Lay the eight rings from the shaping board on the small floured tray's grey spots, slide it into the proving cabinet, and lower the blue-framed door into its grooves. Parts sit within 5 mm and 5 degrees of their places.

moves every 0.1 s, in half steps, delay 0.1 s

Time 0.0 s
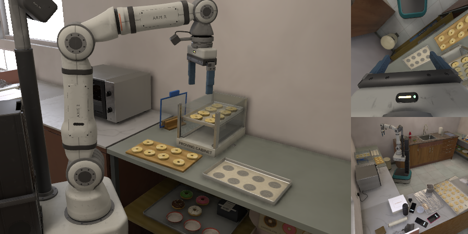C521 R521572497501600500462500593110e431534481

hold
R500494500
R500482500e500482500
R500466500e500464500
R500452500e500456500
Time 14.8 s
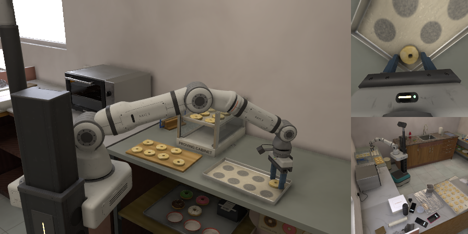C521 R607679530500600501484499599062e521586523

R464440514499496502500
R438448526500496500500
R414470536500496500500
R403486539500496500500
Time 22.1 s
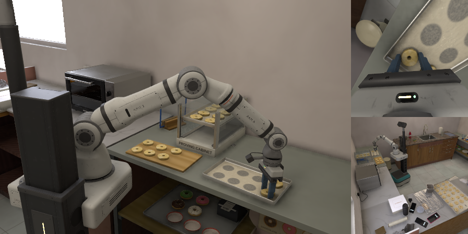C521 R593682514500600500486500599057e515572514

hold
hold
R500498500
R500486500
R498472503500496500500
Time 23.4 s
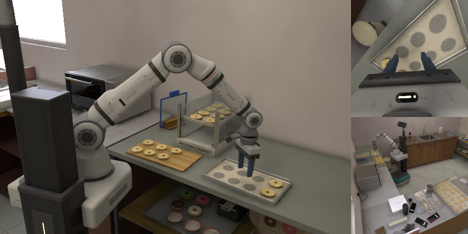C521 R570668537500600500470500595062e499550526

R421496576502488501500
R422496575502488501500
R422496575500488500500
R421498576499488502503
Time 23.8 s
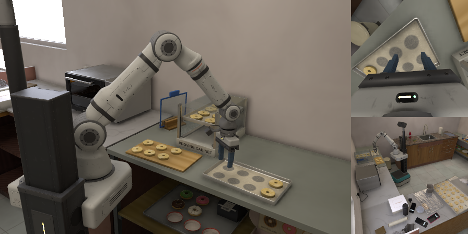C521 R553668553501600500461500592062e490543534

R422498577501488503500
R423496576502488501500
R422496575500488500500
R421496576500488500500
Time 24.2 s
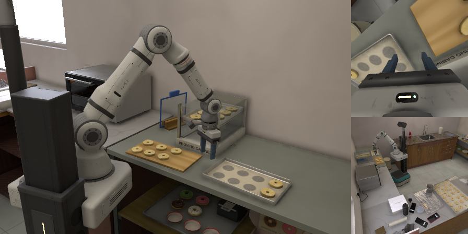C521 R538667568500600500454500589065e483539540

R421498576502488501500
R422496575502490501500
R422496575500488500500
R424500574500488500500
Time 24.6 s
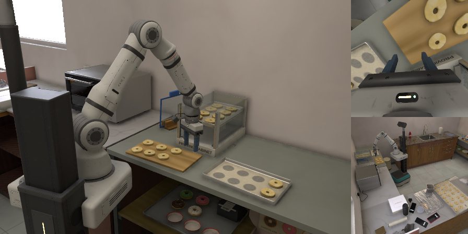C521 R521666585500600500446500584065e474536549

R431514566502488501500
R445528554502488501500
R467532532501492503500
R487528514499496502500
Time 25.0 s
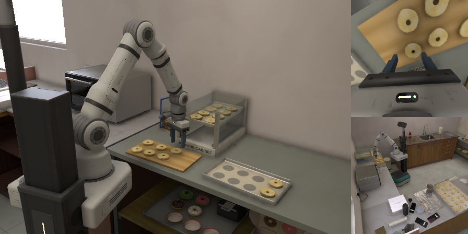C521 R507671598500600500439500579065e468538559

R499516502500498500500
R500506500
hold
hold
R500512500
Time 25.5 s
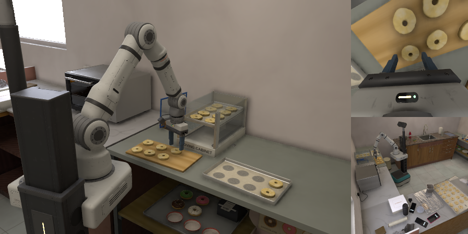C521 R506674599500600500438500578065e469539560

R497524501
R496528502
R496526502
R499516502
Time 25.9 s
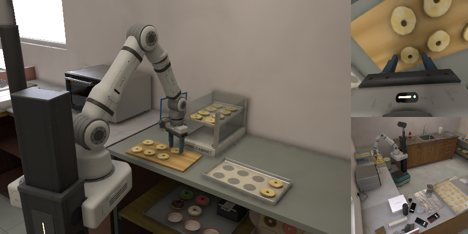C521 R506678599500600500438500579065e471541562

hold
hold
R498500499502500501482
hold
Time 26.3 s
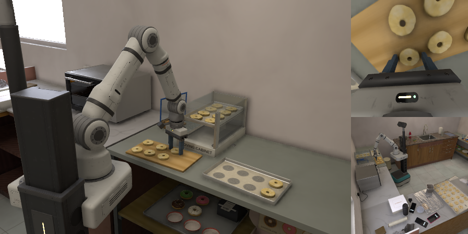C521 R506680599500600500438500578065e472543563

hold
hold
hold
hold
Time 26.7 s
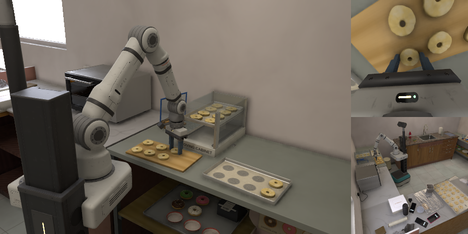C521 R506680599500600501438499579052e472543563

R500498500
R501488498
R504472498500502500500
R512452488500506500500
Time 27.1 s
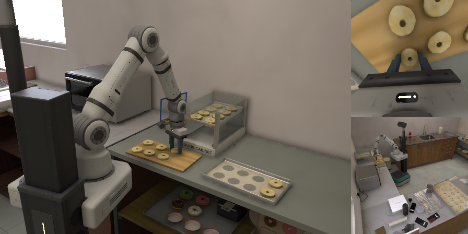C521 R506679599499600500438499579048e471542563

R526440476500508500500
R547454451500510500500
R564476433500510500500
R574494425500508500500
